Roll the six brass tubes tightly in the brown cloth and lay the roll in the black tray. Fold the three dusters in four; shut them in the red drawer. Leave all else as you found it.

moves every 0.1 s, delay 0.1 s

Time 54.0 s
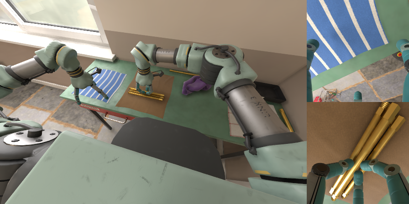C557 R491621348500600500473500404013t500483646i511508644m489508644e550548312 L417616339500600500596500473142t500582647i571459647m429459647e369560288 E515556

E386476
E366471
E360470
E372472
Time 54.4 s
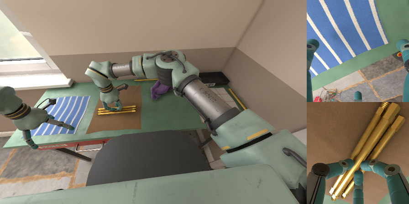C551 R446621335500600500510500401013t500483646i511508644m489508644e514548323 L381616299500600500599500511142t500582647i571459647m429459647e355560233 E490550

E399478
E436486
hold
hold
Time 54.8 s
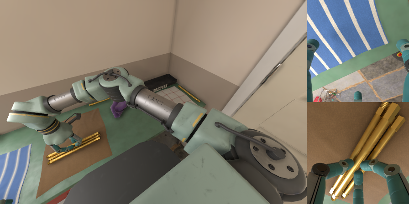C546 R407622299500600500553500415013t500483646i511508644m489508644e474550318 L365617238500600500584500554142t500582647i571459647m429459647e370562168 E466545

hold
hold
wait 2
R502490499
R503481500500499500500t500501499i502500501m499500501
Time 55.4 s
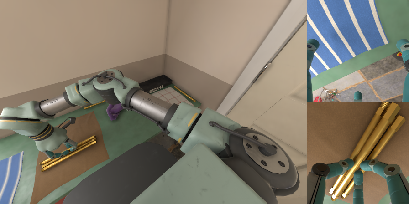C545 R404622295500600500557500418013t500483646i511508644m489508644e470550317 L364617232500600500582500557142t500582647i571459647m429459647e373562162 E465545

R510472505500497500500t500496500i507503502m493503502
R519470511500494499500t500492500i511505502m489505502
R530475518500491499500t500492501
R539482524500488498500i506503501m494503501
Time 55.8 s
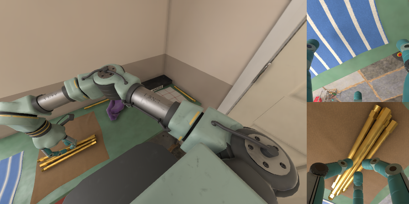C545 R406616296501600501559500419023t500480646i516510646m484510645e472545319 L364617232500600500582500557142t500582647i571459647m429459647e373562162 E465545

R545488529500486498500
R549492531500485497500t500499500
R550494532500484497500
R551496532500484497500
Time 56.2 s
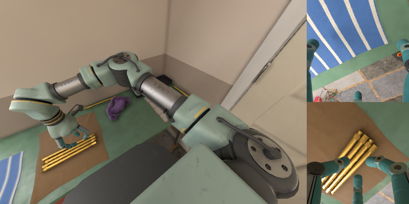C545 R418611304502600501570499428034t500475647i522513647m478513646e482540329 L364617232500600500582500557142t500582647i571459647m429459647e373562162 E465545

R551496533500484498500
R551496533501484498500
R551495533501484498500
R551495533501484497500
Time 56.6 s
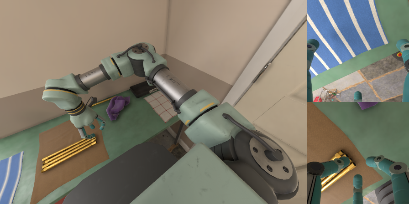C545 R434610314504600502581498442035t500474646i522513647m478513646e495536339 L364617232500600500582500557142t500582647i571459647m429459647e373562162 E465545

R551495533500484497500
R551496533500484497500
R552496533500484497500
R552496533501484498500
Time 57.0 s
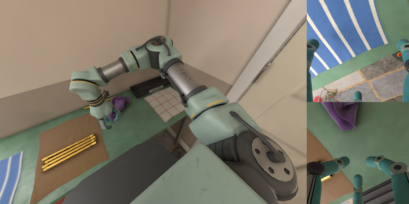C545 R450609325506600503590496457035t500474646i522513647m478513646e510533346 L364617232500600500582500557142t500582647i571459647m429459647e373562162 E465545

R552496533501484498500
R550495532501484498500
R543496527500486498500
R534496522500489498500
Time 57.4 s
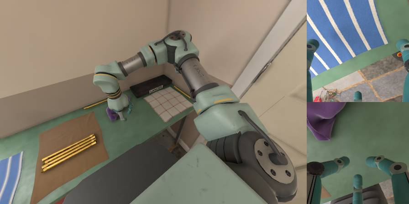C545 R465608335508600505596494473035t500474646i522513647m478513646e526530350 L364617231500600500582500557142t500582647i571459647m429459647e373562162 E465545

R522498513
hold
hold
hold
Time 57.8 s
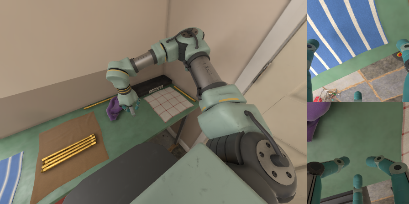C545 R474608341509599506598493482035t500474646i522513647m478513646e535529351 L364617231500600500582500557142t500582647i571459647m429459647e373562162 E465545

hold
R502499500
R504499502 B500502500
R506499503 B500505500
R508499505 B500508500
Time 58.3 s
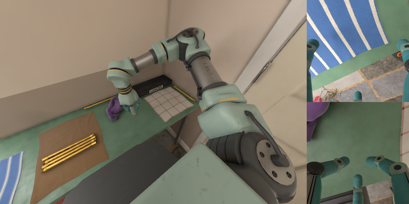C545 R474608341509599506598492482035t500474646i522513647m478513646e535529351 L364617231500600500582500557142t500582647i571459647m429459647e373562161 E465545

R510499506 B500511500
R512499508 B500513500
R515499509 B500514500
R516498510 B500515500
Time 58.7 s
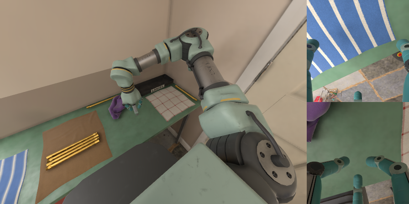C546 R472609340509599506598492482035t500474646i522513647m478513646e533530349 L358618228500600500582500557142t500582647i571459647m429459647e368563158 E465545

R518499511 B500516500
R519499512 B500517499
R519499512 B500517499
R518499512 B500516499
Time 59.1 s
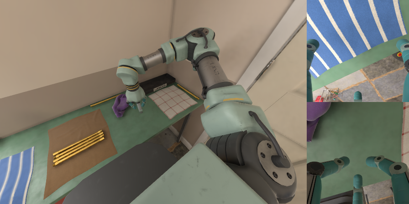C545 R479605347509599506598492481035t500474646i522513647m478513646e541526352 L359615233500600500583500556142t500582647i571459647m429459647e368559163 E465545

R517498511 B500515500
R516499510 B500514500
R515499509 B500512500
R512499507 B500510500
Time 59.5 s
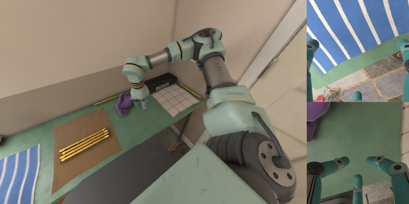C545 R483607350509599506598492483035t500474646i522513647m478513646e545528351 L359617230500600500582500558142t500582647i571459647m429459647e369561161 E465545

R510499506 B500507500
R508499504 B500505500
hold
hold
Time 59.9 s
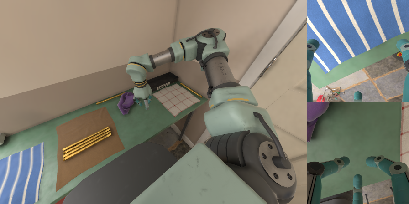C545 R489609352509599506598492483035t500474646i522513647m478513646e551530352 L363619231500600500582500558142t500582647i571459647m429459647e372563161 E465545

hold
hold
hold
R502499500
R508499504500498500500
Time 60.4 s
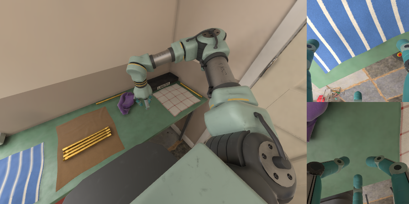C545 R489609352509599506598492483035t500474646i522513647m478513646e551530352 L363619231500600500582500558142t500582647i571459647m429459647e372563161 E465545

R516499510500495499500
R527499518500492498500
R536500524500489497500
R541500528499487497500
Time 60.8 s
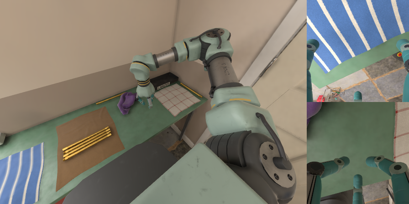C545 R494609356510599507599491488035t500474646i522513647m478513646e555530351 L363619231500600500582500558142t500582647i571459647m429459647e372563161 E465545

R544500529499486496500
R544500530499486496500
R544500530500486496500e532507493
R544500530500486496500e530509493
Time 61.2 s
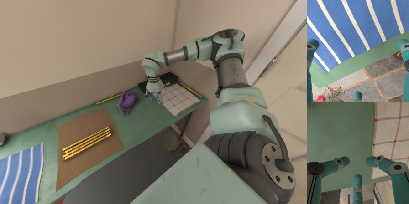C545 R507609365513599507599487503035t500474646i522513647m478513646e565530349 L363619231500600500582500558142t500582647i571459647m429459647e372563161 E465545

R544500530500486496500e530513493
R545500530500486496500e527513493
R545500530499486496500e527512492
R545500530500486496500e525513492
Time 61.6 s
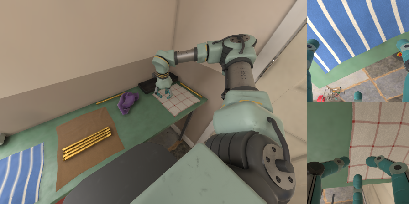C545 R520610375515598509597483518035t500474646i522513647m478513646e575534347 L363619231500600500582500558142t500582647i571459647m429459647e372563161 E465545

R544500530500485496500e523513492
R544500529500485496500e521511492
R544499529499486496500e518512493
R544499530500486496500
